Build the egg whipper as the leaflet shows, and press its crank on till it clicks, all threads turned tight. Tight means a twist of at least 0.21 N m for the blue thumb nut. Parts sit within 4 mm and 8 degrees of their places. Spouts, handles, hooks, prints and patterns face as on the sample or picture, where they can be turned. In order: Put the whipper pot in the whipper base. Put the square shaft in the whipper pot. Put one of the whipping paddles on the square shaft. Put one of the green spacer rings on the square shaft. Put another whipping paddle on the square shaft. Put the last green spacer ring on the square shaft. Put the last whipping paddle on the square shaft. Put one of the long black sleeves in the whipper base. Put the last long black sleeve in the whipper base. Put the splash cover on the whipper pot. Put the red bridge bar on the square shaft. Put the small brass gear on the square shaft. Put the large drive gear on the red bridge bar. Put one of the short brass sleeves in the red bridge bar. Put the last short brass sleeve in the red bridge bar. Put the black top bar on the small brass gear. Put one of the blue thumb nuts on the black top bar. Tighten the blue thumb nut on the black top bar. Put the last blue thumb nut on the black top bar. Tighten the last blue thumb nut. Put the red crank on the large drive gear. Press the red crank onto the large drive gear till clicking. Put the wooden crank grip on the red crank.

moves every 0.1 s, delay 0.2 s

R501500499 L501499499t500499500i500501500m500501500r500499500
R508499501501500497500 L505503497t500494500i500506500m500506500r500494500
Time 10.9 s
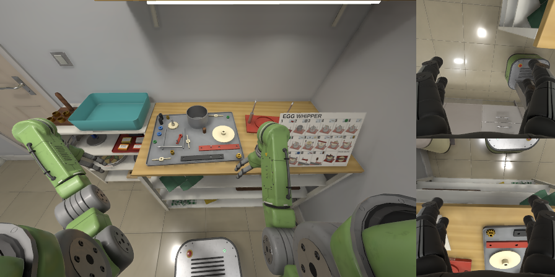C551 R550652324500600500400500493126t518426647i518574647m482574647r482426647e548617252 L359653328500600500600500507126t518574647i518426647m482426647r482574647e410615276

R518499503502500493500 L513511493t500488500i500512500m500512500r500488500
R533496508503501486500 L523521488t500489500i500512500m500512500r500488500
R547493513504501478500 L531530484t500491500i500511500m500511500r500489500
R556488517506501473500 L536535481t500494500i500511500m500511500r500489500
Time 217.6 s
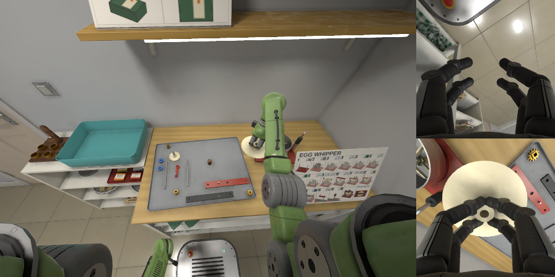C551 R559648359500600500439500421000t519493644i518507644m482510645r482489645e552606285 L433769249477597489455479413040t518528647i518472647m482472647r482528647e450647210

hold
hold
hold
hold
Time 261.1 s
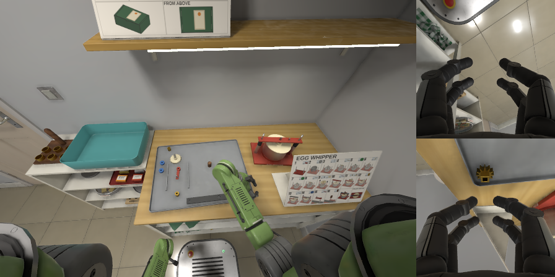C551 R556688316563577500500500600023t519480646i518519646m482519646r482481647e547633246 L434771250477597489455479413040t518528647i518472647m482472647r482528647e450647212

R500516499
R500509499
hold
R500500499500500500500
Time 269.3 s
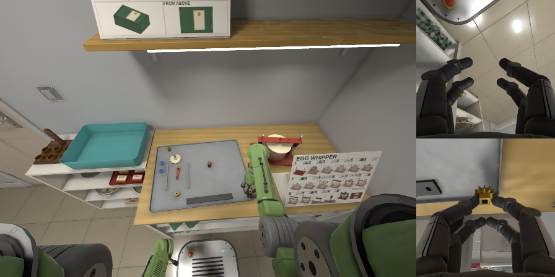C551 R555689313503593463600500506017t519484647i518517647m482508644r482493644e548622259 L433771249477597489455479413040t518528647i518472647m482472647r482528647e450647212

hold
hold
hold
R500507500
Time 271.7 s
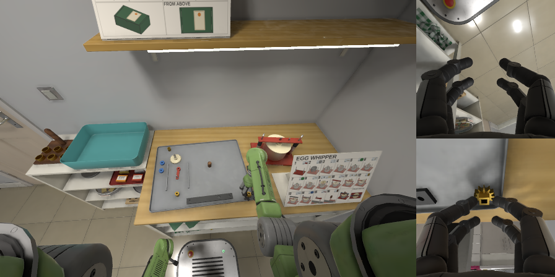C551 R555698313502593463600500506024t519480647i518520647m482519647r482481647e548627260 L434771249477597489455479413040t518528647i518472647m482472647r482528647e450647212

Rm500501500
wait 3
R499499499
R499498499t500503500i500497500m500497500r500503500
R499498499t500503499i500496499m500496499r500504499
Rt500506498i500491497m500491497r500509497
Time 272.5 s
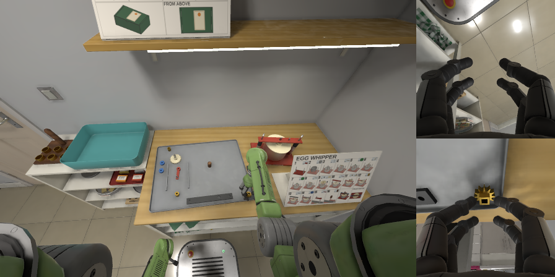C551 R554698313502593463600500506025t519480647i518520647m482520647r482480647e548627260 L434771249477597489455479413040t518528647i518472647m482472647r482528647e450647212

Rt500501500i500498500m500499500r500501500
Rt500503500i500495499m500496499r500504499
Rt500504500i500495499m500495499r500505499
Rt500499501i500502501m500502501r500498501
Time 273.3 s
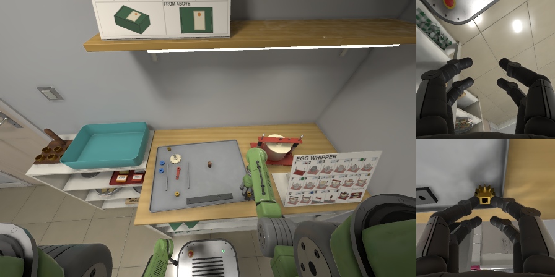C551 R554698312502593463600500506017t519483647i518516647m482516646r482484646e548627260 L434771249477597489455479413040t518528647i518472647m482472647r482528647e450647212

Rt500506500i500495500m500495500r500505500
R500501500
Rt500503500i500498500m500498500r500502500
Rt500504498i500496498m500497498r500503498
Rt500506496i500492496m500495497r500505497
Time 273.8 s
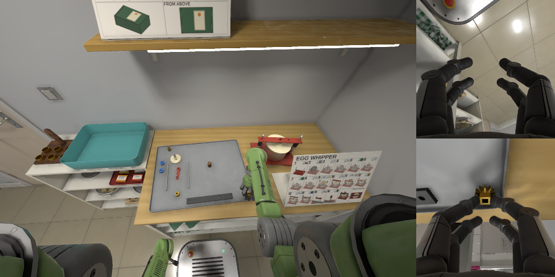C551 R554698313503593463600500506014t519485648i518515647m482513647r482487647e548627260 L434771250477597489455479413040t518528647i518472647m482472647r482528647e450647212

Rt500506497
R500500499t500508497i500490497m500494498r500506498
Rt500506498i500494498m500499500r500501500
Ri500495499m500501501r500499501
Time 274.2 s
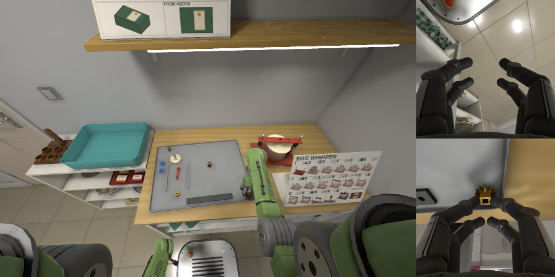C551 R554698313502593463600500506013t519485647i518514646m482508644r482492644e548627260 L434771249477597489455479413040t518528647i518472647m482472647r482528647e450647212

hold
R500497499
R500491499t500505499i500494499
R500480500
R500468500
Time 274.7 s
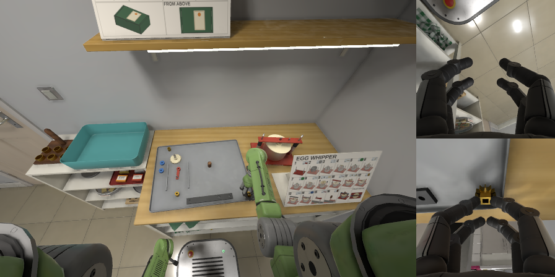C551 R554698312502593463600500506013t519486646i518515647m482509645r482491645e548626260 L434771249477597489455479413040t518528647i518472647m482472647r482528647e450647212

R500482499
R500516499
R500523499t500505498i500493497m500499500r500501500
R500495501i500492497m500498500r500502500
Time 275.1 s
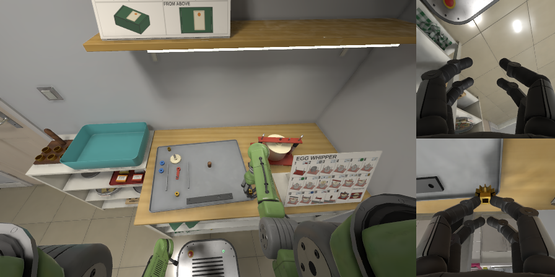C551 R554690313502593463600500506012t519486647i518514647m482509645r482491645e548624260 L434771250477597489455479413040t518528647i518472647m482472647r482528647e450647212

R500473501t500507497i500490496m500497499r500503499
R500474499i500490496m500497499r500503499
R500485498m500497499e500494499
hold
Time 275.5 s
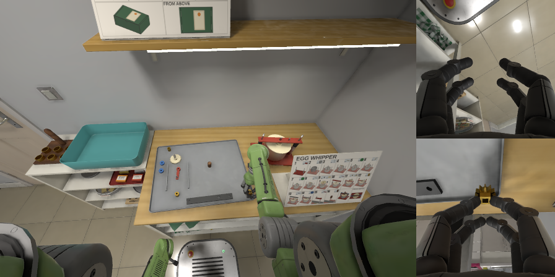C551 R554689312502593463600500506012t519486647i518514647m482507644r482493644e548621259 L433771249477597489455479413040t518528647i518472647m482472647r482528647e450647212

hold
R500499500
hold
hold
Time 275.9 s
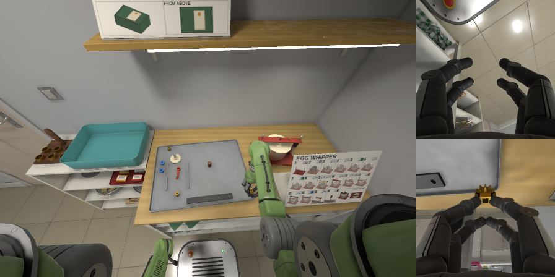C551 R554686313502593463600500506012t519486647i518514647m482507644r482493644e548620259 L434771249477597489455479413040t518528647i518472647m482472647r482528647e450647212

R502492502501498500500
R506484507503496500500
R514476518506493500500
R523473528508490500500
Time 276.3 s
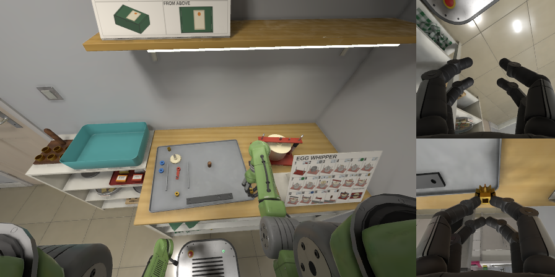C551 R555684313503593464600500508012t519486647i518514647m482507644r482493644e548619259 L434771249477597489455479413040t518528647i518472647m482472647r482528647e450647212

R529472536509484499500
R532475540509479498500
R533478542508474497500e506501523
R533480542507469496500
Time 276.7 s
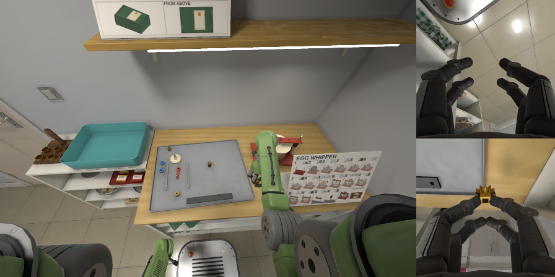C551 R565673326509596475597498526012t519486647i518514647m482507644r482493644e550618267 L434771250477597489455479413040t518528647i518472647m482472647r482528647e450647212

R532481540505465495500
R531481540503463494500
R531482540500463492500
R532482540498464492500
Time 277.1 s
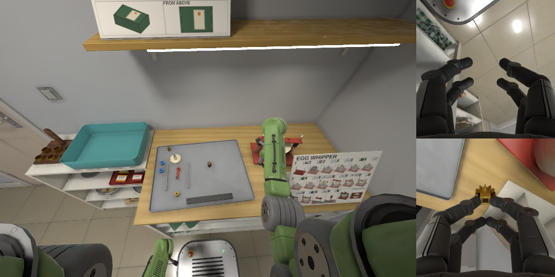C551 R579665344522597490576490565012t519486647i518514647m482507644r482493644e553620277 L433771249477597489455479413040t518528647i518472647m482472647r482528647e450647212

R532482541496466493500
R533481543495469494500
R533481543493475495500
R533481541493480496500
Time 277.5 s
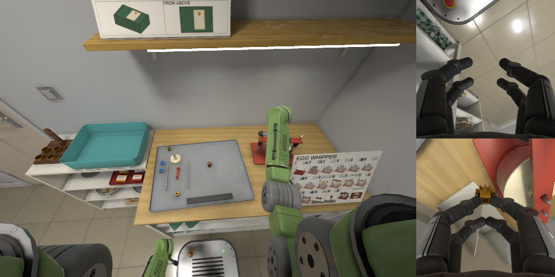C551 R592658361533594500534488593012t519486647i518514647m482507644r482493644e557619291 L434771249477597489455479413040t518528647i518472647m482472647r482528647e450647212

R529483536494485498500
R524486530495490499500
R516490521497494499500
R510493513499496500500
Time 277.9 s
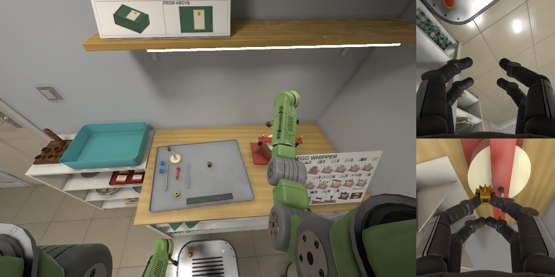C551 R606651378537593499509498600012t519486647i518514647m482507644r482493644e564607307 L433771249477597489455479413040t518528647i518472647m482472647r482528647e449647211

R504496506500498500500
R501497501t500505499m500499500r500501500
Rt500504499i500493497m500502500r500499500
hold
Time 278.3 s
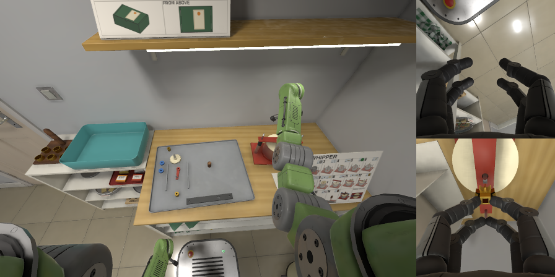C551 R610648383537593498504500600012t519486647i518514647m482507644r482493644e566603311 L433770249477597489455479413040t518528647i518472647m482472647r482528647e449647211

Rm500501500r500499500
hold
hold
R498499498
hold
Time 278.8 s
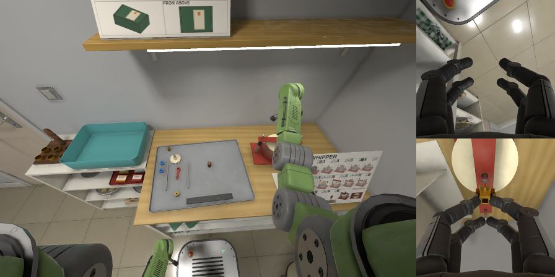C551 R610648383537593498504500600012t519486647i518514646m482508645r482492644e566603310 L433770249477597489455479413040t518528647i518472647m482472647r482528647e449647211

hold
hold
R499500499
R498502499
R497507499500500499500
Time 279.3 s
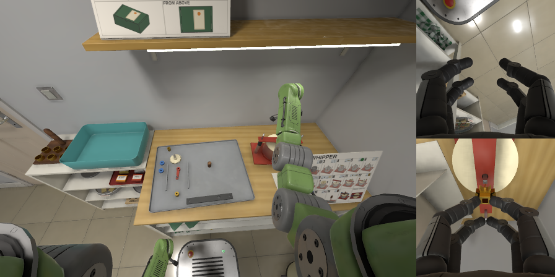C551 R609649383537593499504500600012t519486647i518514646m482508645r482492644e566603310 L433770249477597489455479413040t518528647i518472647m482472647r482528647e449647211

R497511499500500498500
R498511499
R499507498
R499503499
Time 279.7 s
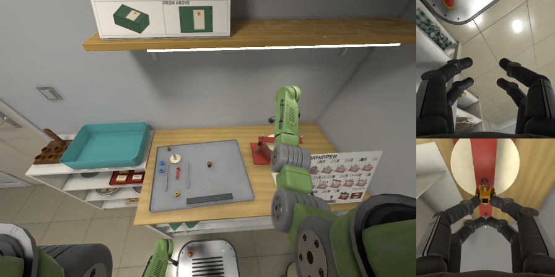C551 R609653383539592498504500600012t519486647i518514646m482508645r482492644e565605310 L433770249477597489455479413040t518528647i518472647m482472647r482528647e449647211

hold
hold
hold
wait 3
R500498498
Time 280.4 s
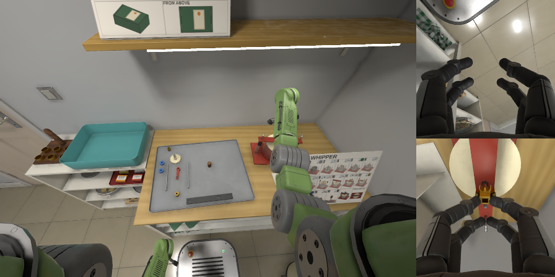C551 R609654383539592498504500600012t519486647i518514646m482508645r482492644e564606310 L433770249477597489455479413040t518528647i518472647m482472647r482528647e449647211

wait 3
R499501499
R499504499
R499506499
R499506499
R499500499
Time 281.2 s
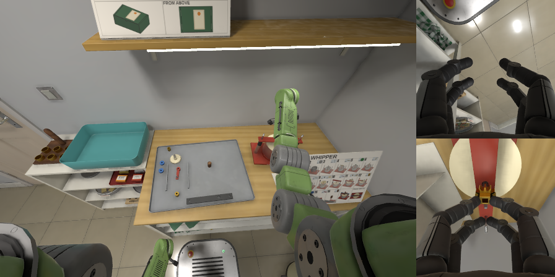C551 R609655383539592498504500600012t519486647i518514646m482508645r482492644e565606310 L433770249477597489455479413040t518528647i518472647m482472647r482528647e449647211

R499494498
hold
R499499499
R500503499
